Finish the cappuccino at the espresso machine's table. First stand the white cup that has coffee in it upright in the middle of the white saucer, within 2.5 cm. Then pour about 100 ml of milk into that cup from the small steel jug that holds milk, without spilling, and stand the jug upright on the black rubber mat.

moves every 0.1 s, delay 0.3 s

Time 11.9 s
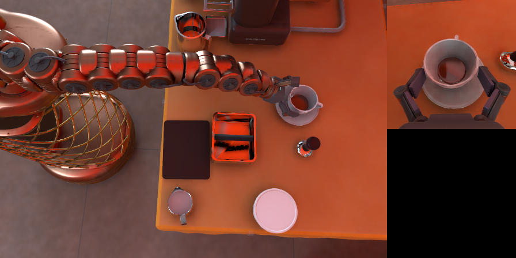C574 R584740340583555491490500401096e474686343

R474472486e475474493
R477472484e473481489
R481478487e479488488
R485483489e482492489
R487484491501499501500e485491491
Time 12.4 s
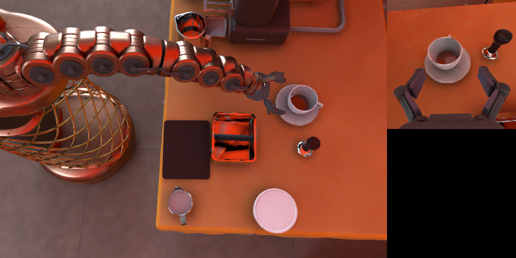C574 R569727336583555491489500401096e461668343

R487483491e487487497
R487487491501499501500e490484503
R487489490500499501500e492483507
R488489490e493484508
R487491490e494486509
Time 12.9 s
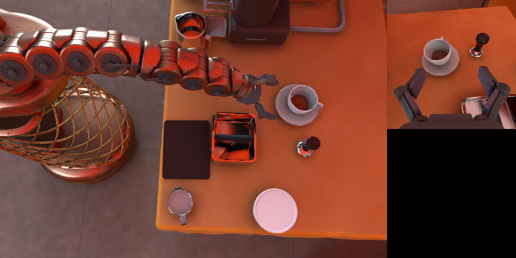C574 R560717330582556491490500401096e451662340

R487491490e494487509
R486491489e493487510
R482492485e493487509
R480493483e493488507
R478493481e492487507
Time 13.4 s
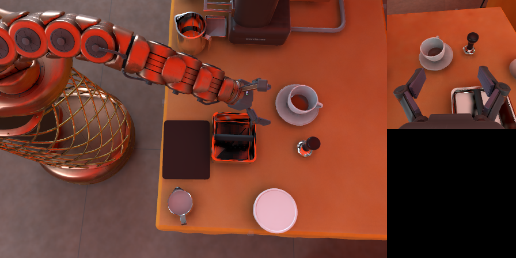C574 R553711324582556492491500400096e447654343

R473495478e489490504
R464497472
R460498466500499501500
R459501465501499501492
R459504465501500502500
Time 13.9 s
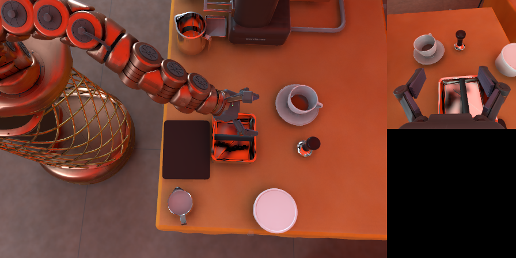C574 R542708314582556492491500400096e442649347

R459508466
R459510467
R458511466501499502500
R459511467
R459512465e487475454
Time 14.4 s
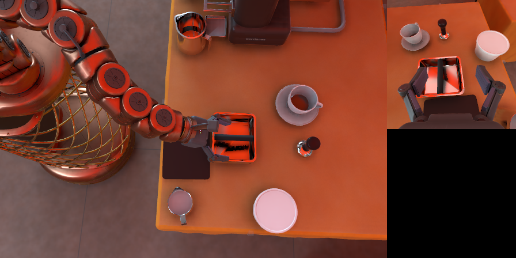C574 R520708295582557492491499400088e435647343

R461513467e485477451
R455520464
R456520465501499502500
R462518469
R464521470
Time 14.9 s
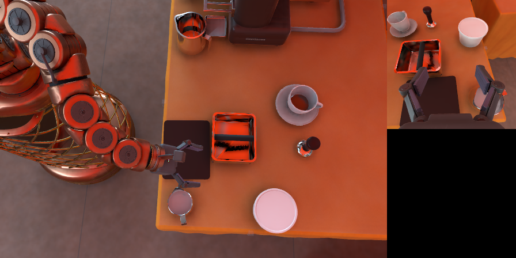C574 R500712277582557492491499400088e429642327

R467524473
R476527480
R488528490e494513477
R497523498e498510484
R499514500e499506491
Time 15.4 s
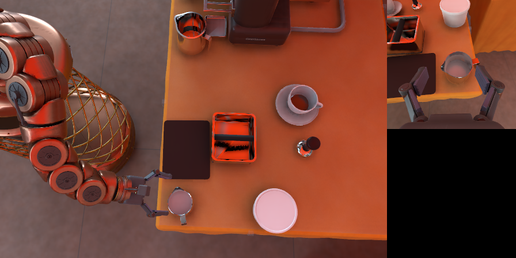C574 R479723261581558493492500400088e420646308

R499507500e501504496
Re499500498
R500501500
hold
hold
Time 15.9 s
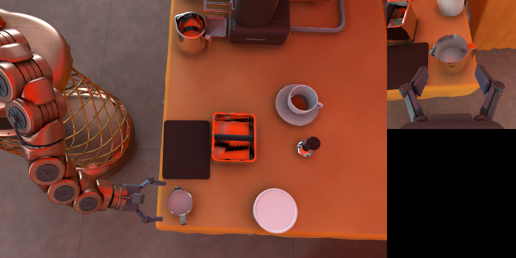C574 R476733258581558494492500400088e418651301

R502502500
R506504500500499500500
R511508500
R516512499
R519513499
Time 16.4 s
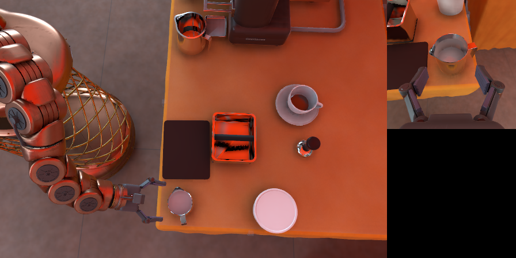C574 R476734258581559494492500400088e419652301

R519511499
R517511499
R515511499
R513508500
R511506500
